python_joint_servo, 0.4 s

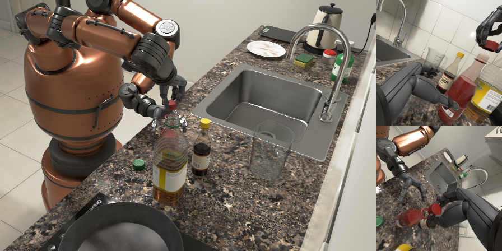R joints 24 60 39 33 -16 90 -88, 602 -260 231, 0 -1 -100, 11 99 -1, 21, tips 12 22 104, 19 56 105, 5 56 105, -8 36 47. L joints 4 98 46 91 -11 -79 12, 568 -203 100, 63 -76 -17, -78 -62 -13, 81, tips 13 8 104, 18 -87 105, 3 -87 106, -10 -88 102. Torso joints 216. Camera 1020 -1023 780, -35 74 -58, 88 47 7
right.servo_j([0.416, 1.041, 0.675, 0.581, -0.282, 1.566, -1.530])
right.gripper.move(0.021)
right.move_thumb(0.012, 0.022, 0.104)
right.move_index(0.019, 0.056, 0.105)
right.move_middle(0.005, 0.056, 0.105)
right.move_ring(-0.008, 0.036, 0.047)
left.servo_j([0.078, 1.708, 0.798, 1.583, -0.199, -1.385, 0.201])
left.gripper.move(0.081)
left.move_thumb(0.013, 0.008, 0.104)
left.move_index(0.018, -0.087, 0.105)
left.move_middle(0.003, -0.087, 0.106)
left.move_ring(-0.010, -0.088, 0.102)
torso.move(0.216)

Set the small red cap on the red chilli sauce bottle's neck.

right.servo_j([0.409, 1.053, 0.674, 0.555, -0.284, 1.581, -1.535])
right.gripper.move(0.007)
right.move_thumb(0.014, 0.047, 0.095)
right.move_index(0.018, 0.043, 0.101)
right.move_middle(0.005, 0.043, 0.100)
right.move_ring(-0.008, 0.035, 0.047)
left.servo_j([0.031, 1.734, 0.812, 1.529, -0.185, -1.380, 0.195])
left.move_index(0.018, -0.087, 0.106)
left.move_middle(0.003, -0.088, 0.106)
left.move_ring(-0.010, -0.087, 0.102)
